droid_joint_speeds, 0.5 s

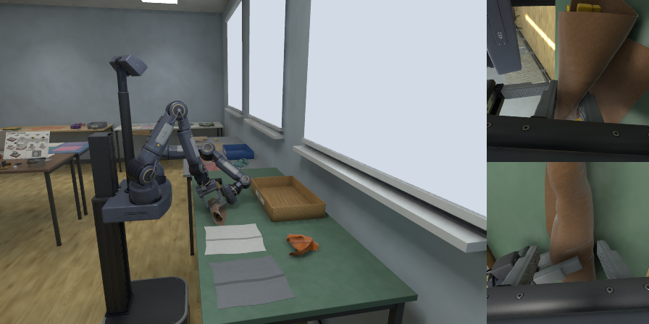R joints -44 47 -36 130 -44 -12 -30, 413 -93 68, 38 15 -91, -92 -1 -38, 76. L joints -2 91 28 46 -8 98 -49, 423 -58 35, -83 -30 -48, 50 0 -87, 26. Torso joints 594. Base. Camera 312 -1622 688, 17 95 -25, 99 -17 0

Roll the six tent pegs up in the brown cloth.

[0.37, -0.01, 0.36, -0.15, -0.18, 0.27, 0.06, 0.31, 0.00, 0.01, 0.00, -0.01, 0.00, 0.00, -0.01, 0.80, 0.000, 0.000, 0.000, 0.000]
